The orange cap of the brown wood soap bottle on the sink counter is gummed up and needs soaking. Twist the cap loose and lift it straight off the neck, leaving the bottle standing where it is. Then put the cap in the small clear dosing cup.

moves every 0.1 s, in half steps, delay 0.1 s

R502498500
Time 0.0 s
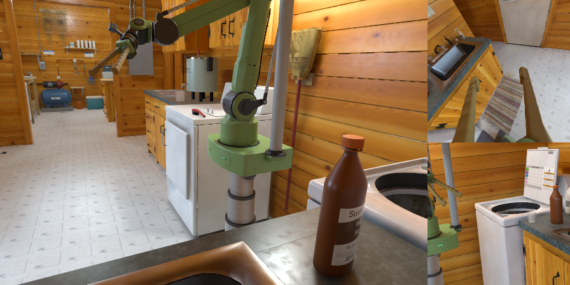C515 R411511493469558425412512545096e560423584

R509498495
R516500484500498500500
R533502462498492498500
R549506438499488496500
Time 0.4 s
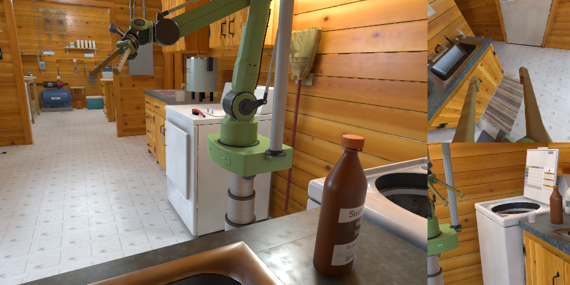C515 R413512490470559425411512544096e560423585

R563508418497484492500
R575508405497482490500
R579508404495478489500
R584508402496476487500
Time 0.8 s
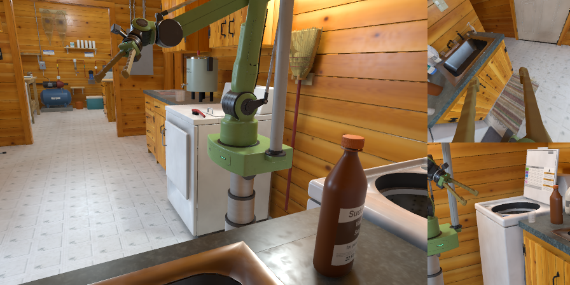C515 R428514470484559421407519532096e556422586

R584508402494474485500
R583506404494470485500
R585504404496468483500
R587504405496468481500
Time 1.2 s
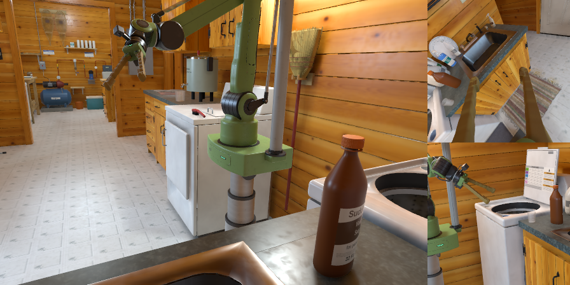C515 R443516452503557418405528515096e549421584

R589502407496466481500
R589500411496466481500
R591498411499466480500
R593498411499466480500
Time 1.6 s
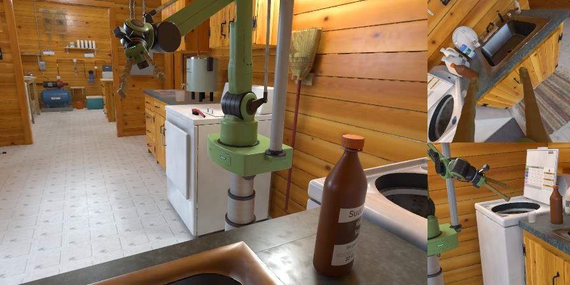C515 R463517430532553422409541491096e535421572

R595498412500466482500
R594496416502468484500
R596494416504470486500
R595494420505472491500
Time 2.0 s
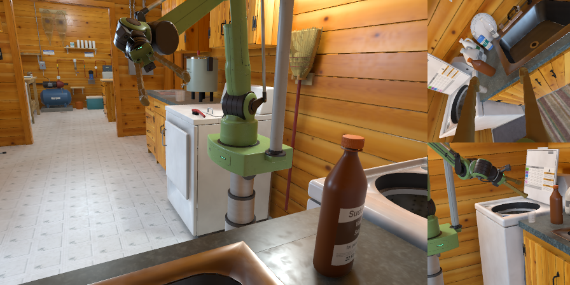C515 R483516412554550433419551473096e526423558

R597494420507474493500
R597492422509476495500
R599492424510478499500
R599492424512480504500
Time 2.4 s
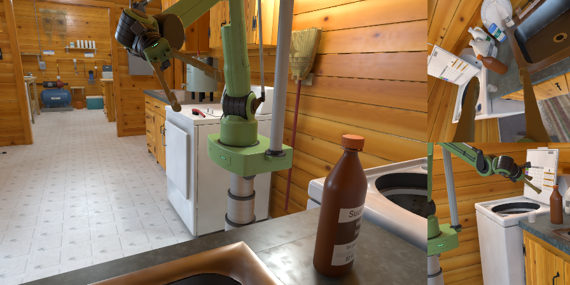C515 R503515395567552447426556462096e523427545

R603490427515484508500
R600490429516486514500
R602490433517488520500
R603494435519490525500
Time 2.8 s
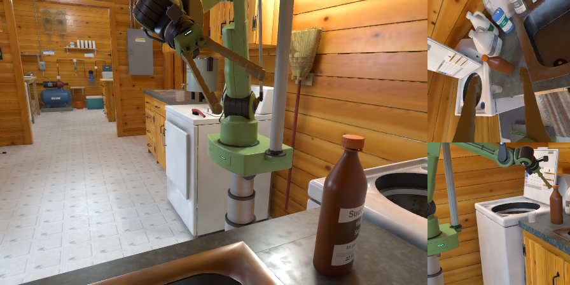C515 R524514380566565462425553461096e526430534

R605496437522490533500
R605496441525492542500
R604500449527494552500
R603506457530494563500
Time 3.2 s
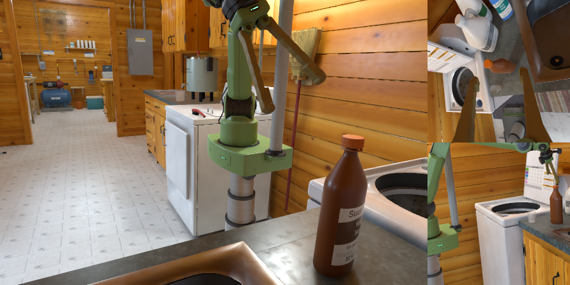C515 R543513369549584477416539464096e532433525

R591512468528496562500
R569518479523498556500
R543516494516498545500
R526514501510498530500
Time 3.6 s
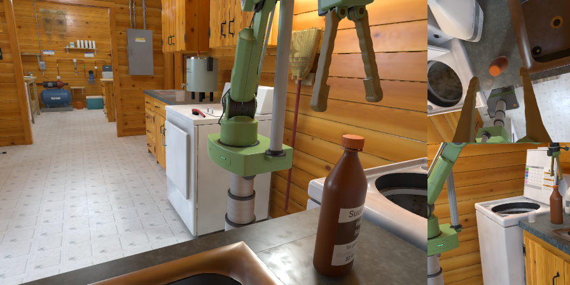C515 R560517362506600498406505465096e548445506

R512508504504500515500
hold
hold
hold
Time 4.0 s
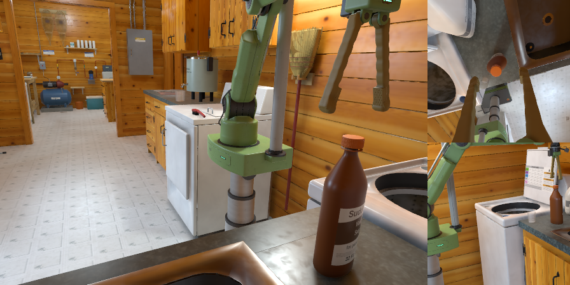C515 R562518363500600500406500465096e550446504

hold
hold
R504500503
R506498503
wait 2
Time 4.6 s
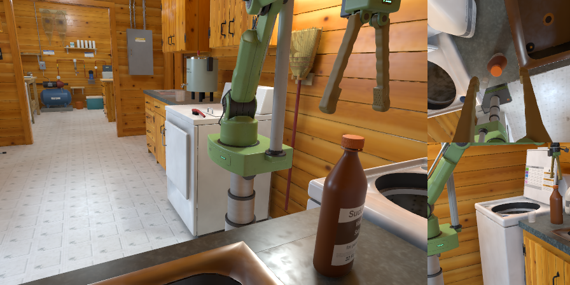C515 R562518363500600500406500465096e550446504

hold
R504508503500500500460
R508520503500500500460
R510536503500500500460
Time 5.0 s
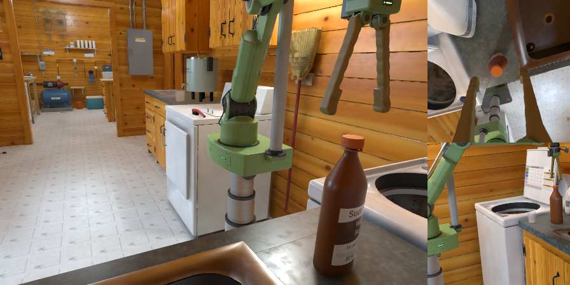C515 R562520363500600500406500465094e550446504

R510544503500500500460
R506548503500500500466
R504546503
R504534503
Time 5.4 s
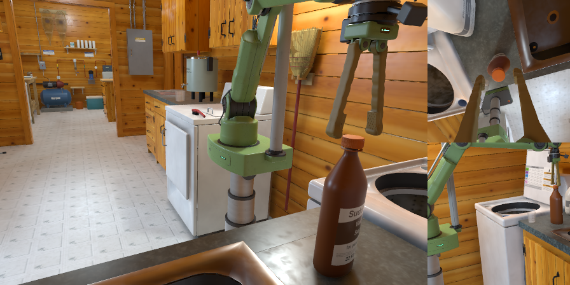C515 R563530364500600500406500465060e551446504

R504520503
R502508502
R502502500
hold
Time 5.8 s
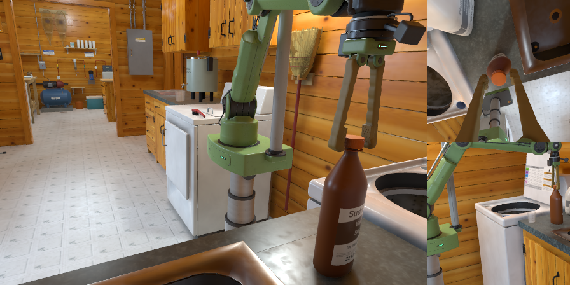C515 R563533364500600500406500465053e551446503

hold
R502502502500500500460
R502506502500500500460
R502504502500500502460
R504500503500500502460
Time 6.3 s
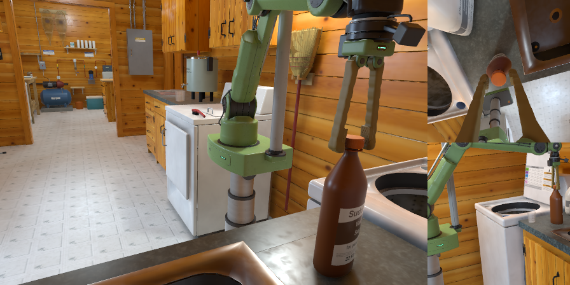C515 R563534364500600500406500465042e551446503

R504498503500500500463
hold
hold
R504500501
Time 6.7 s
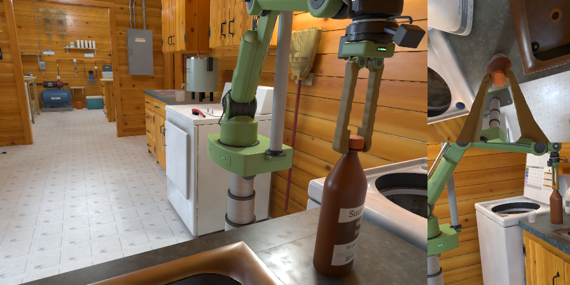C515 R563534364500600500406500465031e551446504

R502512498
R502522498
R503532496
R503538494502498500500
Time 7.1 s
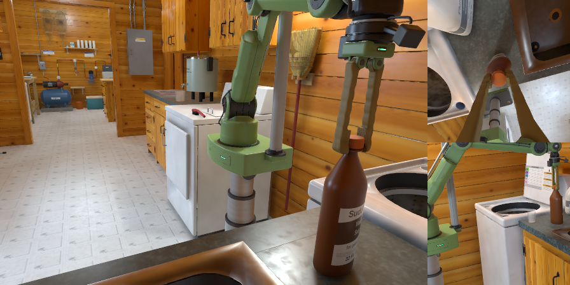C515 R563534364500600500406500465031e551447503

R503542494502484500500
R503542494500468500500
R503542494500450500500
R505542495500434500500
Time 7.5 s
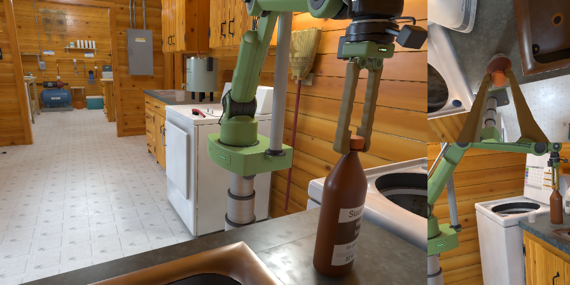C515 R563534364500600500412500453031e551447502

R505542495500418500500
R505542495502414500500
R505542495502440500500
hold
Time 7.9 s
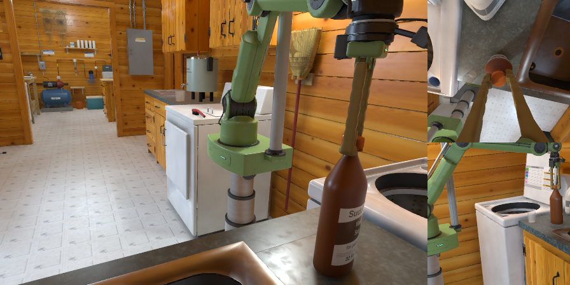C515 R563534364500600500449500414031e551447502

hold
hold
R504526499500482500500
R504512501500462500500
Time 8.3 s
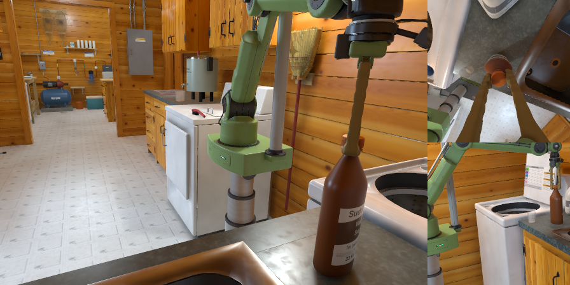C515 R563534364500600500453500412031e551447502

R504510501502436500500
R504510501502414500500
R504510501500402500500
R504510501502398502500
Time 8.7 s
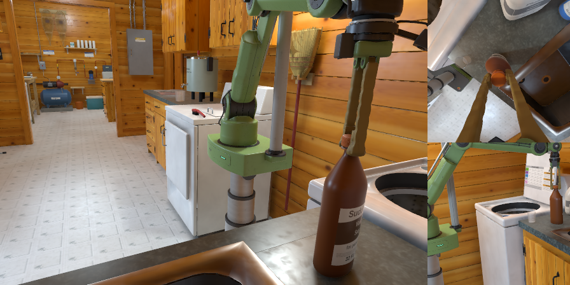C515 R563534364500600500502500400031e551447503

R504510501502398502500
R504510501502398500500
R502510502500398500500
R504510501500398502500
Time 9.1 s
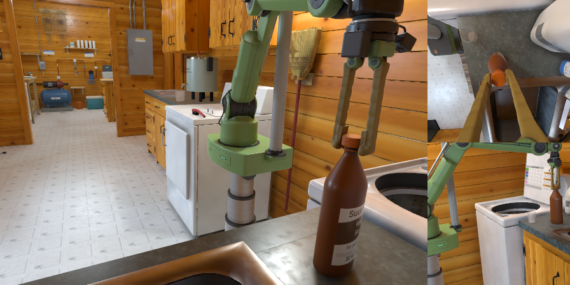C515 R563534364501600500568499427031e551447503

R504510501500398502500
R502510500502400502500
R502512500502398500500
R502512502500398502500
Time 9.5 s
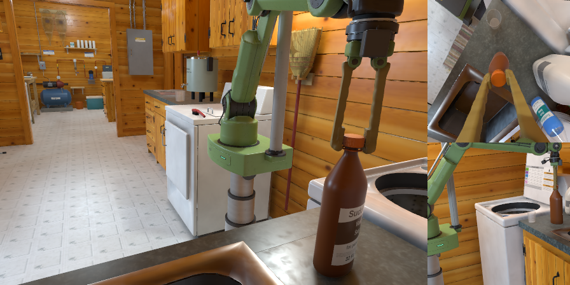C515 R563534364500600500598500482031e551447503

R502512502500396502500
R502512500500398502500
R502512498502400502500
R502512500502398502500
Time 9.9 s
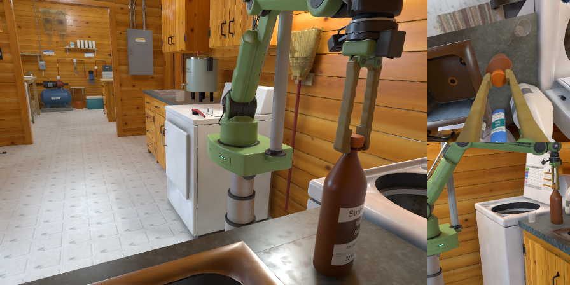C515 R563533364500600500580500560031e551447503

R502512502500398500500
R502512502500398500500
R502512500500398502500
R502514500500398502500
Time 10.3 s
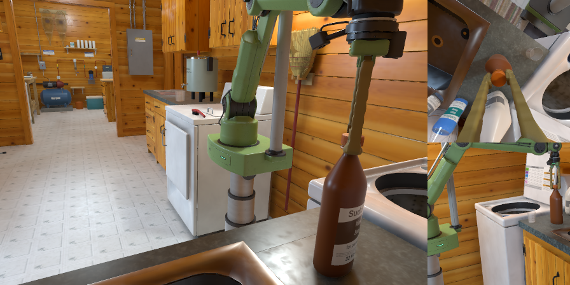C515 R563533364500600500520500598031e551447503

R502514500500400500500
R502514500500400500500
R502514500502398500500
R502514500500398500500
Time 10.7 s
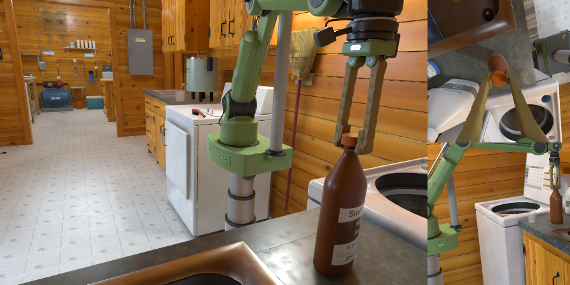C515 R563533364500600500458500591031e551446503

R502514500500402500500
R502506500500432500500
R502494500500468500500
R502478502
